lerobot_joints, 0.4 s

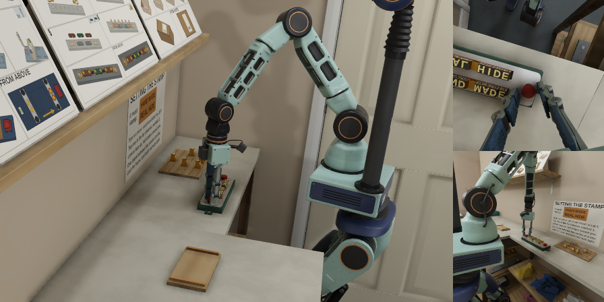R joints -9 33 33 116 -28 38 15, 378 252 868, -1 0 -100, -70 71 0, 37. Torso joints 345. Base. Camera -293 1864 1665, 34 -87 -35, -91 -40 10
{"j1.pos": -9.0, "j2.pos": 33.3, "j3.pos": 32.5, "j4.pos": 116.5, "j5.pos": -28.2, "j6.pos": 38.4, "j7.pos": 15.3, "grip.pos": 27, "t1.pos": 345.5, "forward.pos": 0.0, "left.pos": 0.0, "turn_left.pos": 0.0}

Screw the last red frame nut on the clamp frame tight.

{"j1.pos": 0.0, "j2.pos": 37.3, "j3.pos": 44.3, "j4.pos": 116.9, "j5.pos": -39.3, "j6.pos": 41.9, "j7.pos": -26.6, "grip.pos": 27, "t1.pos": 345.3, "forward.pos": -0.1, "left.pos": -0.2, "turn_left.pos": 0.0}
